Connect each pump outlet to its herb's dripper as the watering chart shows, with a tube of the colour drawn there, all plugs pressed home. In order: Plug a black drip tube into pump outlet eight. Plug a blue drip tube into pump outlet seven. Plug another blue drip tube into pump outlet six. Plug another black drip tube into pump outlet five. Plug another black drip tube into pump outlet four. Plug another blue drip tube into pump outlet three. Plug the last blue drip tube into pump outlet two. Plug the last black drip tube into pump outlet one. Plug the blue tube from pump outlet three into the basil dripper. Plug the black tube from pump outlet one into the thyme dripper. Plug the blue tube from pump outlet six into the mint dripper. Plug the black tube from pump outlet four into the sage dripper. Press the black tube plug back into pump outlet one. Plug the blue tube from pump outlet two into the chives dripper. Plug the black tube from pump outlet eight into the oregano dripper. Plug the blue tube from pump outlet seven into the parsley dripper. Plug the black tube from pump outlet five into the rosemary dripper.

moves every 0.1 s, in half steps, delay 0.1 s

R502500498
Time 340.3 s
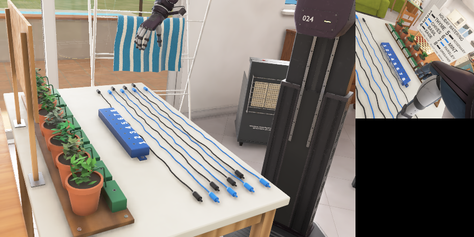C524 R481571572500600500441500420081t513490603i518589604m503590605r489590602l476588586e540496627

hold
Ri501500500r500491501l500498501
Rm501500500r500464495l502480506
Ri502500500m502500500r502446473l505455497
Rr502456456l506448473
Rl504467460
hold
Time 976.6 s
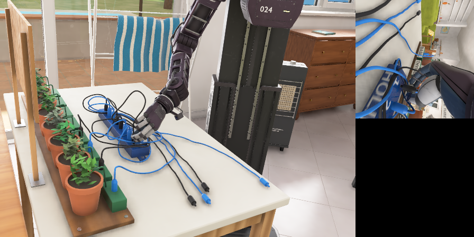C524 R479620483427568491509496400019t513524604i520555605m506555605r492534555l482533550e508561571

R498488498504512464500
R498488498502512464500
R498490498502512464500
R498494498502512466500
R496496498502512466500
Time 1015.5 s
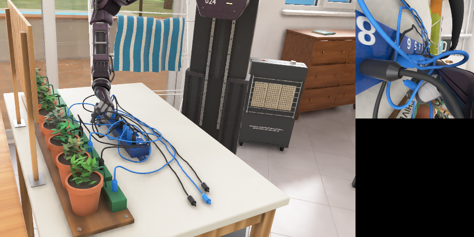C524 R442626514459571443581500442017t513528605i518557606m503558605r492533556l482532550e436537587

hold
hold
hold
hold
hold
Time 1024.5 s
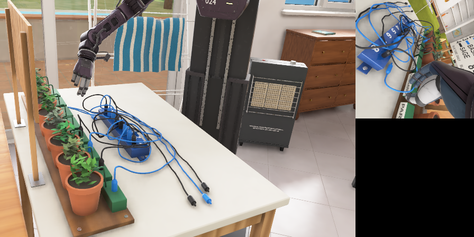C524 R421614545471595492527500404019t513523605i520555606m505555605r492533556l482532550e459539619

R504568490
R504562494500496498500
R504550498
R504536498
R502524498
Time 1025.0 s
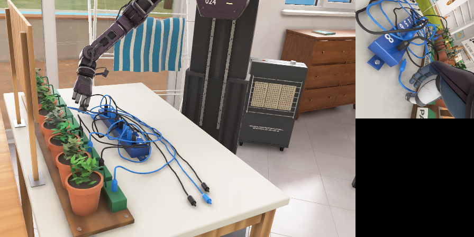C524 R422630544474596491530499405019t513523605i520555606m505555605r492533556l482532550e461550610

R502512498
hold
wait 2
Rt500506500i500494500m500495500
R500500498
Rt500506500i500493500m500495500
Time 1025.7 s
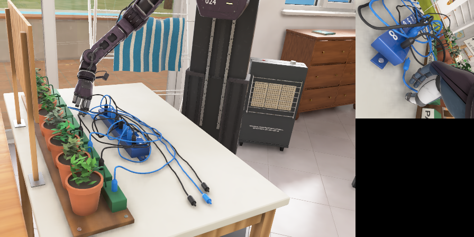C524 R422631544473596491530500405014t513526605i520553606m505553606r492533556l482532550e461551609

Rt500506500i500493500m500495500
Rt500505500i500493500m500495500
Rt500505500i500493499m500494500
Rt500506500i500492498m500494500
Rt500506499m500494499
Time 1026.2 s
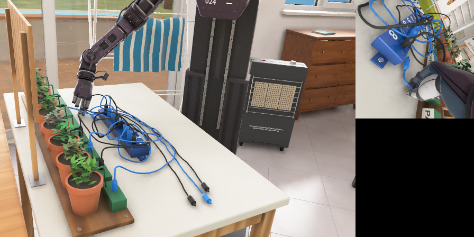C524 R422631543473596491530500405000t513534605i520543606m505545606r492533556l482532550e461551609

R502500500t500507499m500494499
Rt500507498i498497499m500497499r500500499
R502502498t501512496i497495498m500496498r500500498l500501498
Rt501516494i497493497m499494496r500500497l501500498
R500500500
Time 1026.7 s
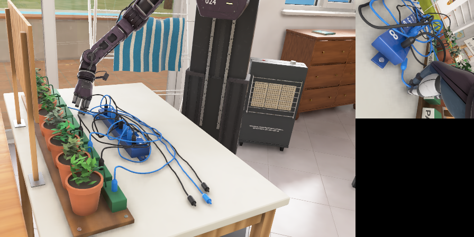C524 R422632544473596491530500405000t513536605i520541605m505540605r492533555l482533550e461552609

R494498504500498500500i498493497m499495497r500500497l501500498
R488496510500494500500
R480496514500488500500r500500498l500500498
R476498520502484500500r500500498l500500498
R472498524502482500500r500500498
